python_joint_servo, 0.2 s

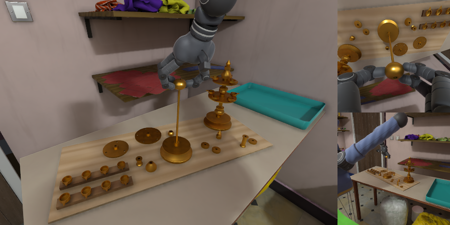R joints 137 39 -117 129 -71 3 106, 696 -177 288, 47 -1 -88, 30 94 15, 31, tips 0 -28 158, 15 29 160, -15 22 159. Torso joints 571. Camera 282 136 478, 73 -48 -49, -55 -84 2
arm.servo_j([2.397, 0.684, -2.037, 2.248, -1.233, 0.048, 1.850])
arm.gripper.move(0.031)
arm.move_thumb(0.000, -0.028, 0.158)
arm.move_index(0.015, 0.029, 0.160)
arm.move_middle(-0.015, 0.022, 0.159)
torso.move(0.571)

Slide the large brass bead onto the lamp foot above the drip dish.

arm.servo_j([2.352, 0.685, -2.047, 2.266, -1.223, -0.008, 1.864])
arm.gripper.move(0.017)
arm.move_thumb(0.000, -0.016, 0.153)
arm.move_index(0.015, 0.016, 0.155)
arm.move_middle(-0.015, 0.013, 0.156)
